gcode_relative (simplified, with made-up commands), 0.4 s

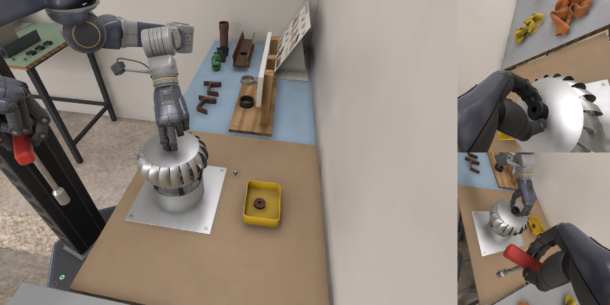R 328 -136 386, 0 0 -100, 49 87 0, 16, tips 15 29 124, 23 61 125, 6 60 126, -10 43 56, -22 41 51. L 397 119 208, 2 0 -100, -64 77 -1, 27, tips 15 -24 124, 24 -66 126, 6 -66 126, -10 -43 55, -22 -42 51. Base. Camera 768 -279 665, -33 65 -69, 89 45 0

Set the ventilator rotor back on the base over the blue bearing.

T1 G91 G1 X0.0 Y0.0 Z0.0 A0.0 B0.0 C0.0 S1.4
T2 G91 G1 X0.1 Y-0.1 Z-26.3 A0.0 B0.0 C0.0 S11.8
